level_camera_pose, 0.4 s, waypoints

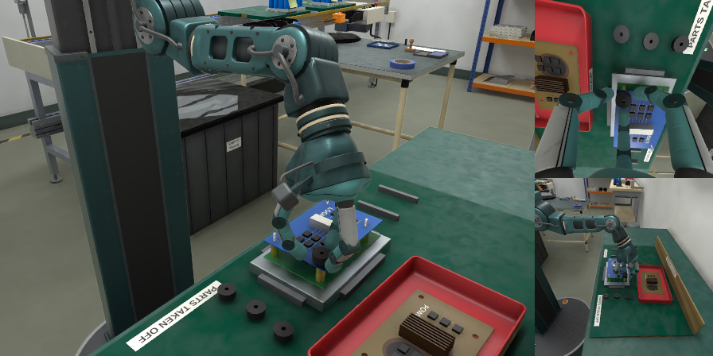R 70 343 466, 0 100 0, -41 0 91, 35, tips 0 -26 152, 23 13 153, -22 13 152. Base. Camera 428, 0 46 89, 100 0 0
R518586367500600500459500591035t500500500i500500500m500500500 B500500500

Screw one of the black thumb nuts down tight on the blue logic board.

R518586367500600500451501587021t500507501i494496500m506496501
